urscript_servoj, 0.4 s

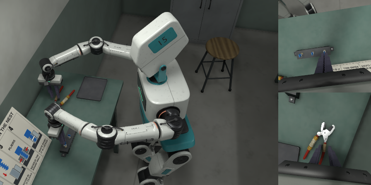R joints 98 27 -110 48 -74 83 -55, 622 -288 41, 0 0 -100, 96 -27 0, 30. L joints 100 9 -103 56 -76 86 -157, 581 74 72, 0 0 -100, 37 93 0, 2. Torso joints 323. Base. Camera 372 962 1403, -14 -65 -75, -98 20 2
servoj([1.7091, 0.4708, -1.9143, 0.8378, -1.2921, 1.4500, -0.9686]) # right
rq_move(196) # right
servoj([1.7417, 0.1606, -1.7978, 0.9755, -1.3228, 1.5033, -2.7382]) # left
rq_move(250) # left
set_torso([0.323])
set_base([0.000, 0.000, 0.0000])

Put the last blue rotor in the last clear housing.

servoj([1.7089, 0.4702, -1.9142, 0.8368, -1.2919, 1.4503, -0.9692]) # right
servoj([1.7328, 0.1595, -1.7999, 0.9751, -1.3276, 1.4953, -2.7463]) # left
rq_move(254) # left
